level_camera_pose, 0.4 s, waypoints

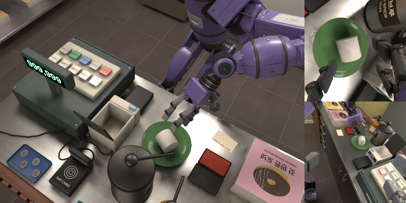R -15 548 960, 33 48 -81, -91 -8 -42, 128. L 136 799 487, -46 81 -35, -72 -57 -38, 76. Camera 934, 4 81 58, 100 -5 0
R496637490533548419409492458128 L534700372454581465428443462076

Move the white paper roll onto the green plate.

L535688373454582465428443462076
